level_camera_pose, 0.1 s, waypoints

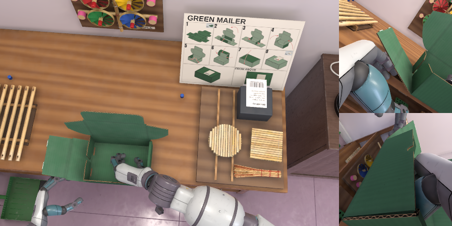R -154 1258 242, -7 79 61, -99 -14 8, 31, tips 16 34 152, 28 86 154, 6 85 154. L -360 1264 139, 78 43 46, 48 6 -88, 72, tips 21 -12 153, 29 -103 155, 6 -105 155. Base. Camera 2100, 0 95 32, 100 0 0
R462815310493579561401486508031t500500500i500500500m500500500 L410816285578543546548506412072t500500500i500500500m500500500 B500500500

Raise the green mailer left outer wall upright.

R462818311494581559401488507032t506499501i502499500m500499499 L416808288568547557542539418072i500499500 B500501500
